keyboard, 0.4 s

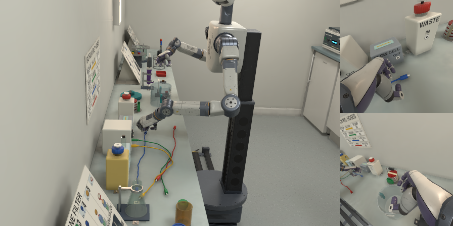R -6 622 2414, 16 71 -69, -97 0 -23, 21, tips 17 22 106, 17 72 108, 6 43 74, -10 40 66, -22 39 60. L -81 835 1846, 0 91 41, 100 0 0, 21, tips 17 -22 107, 17 -72 107, 7 -44 74, -10 -40 66, -22 -40 59. Base. Camera 870, 2 37 93, 100 -6 0

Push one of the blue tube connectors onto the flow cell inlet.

L> a1 f4 w2 x1 thumb 0 -3 -1 index 1 2 0
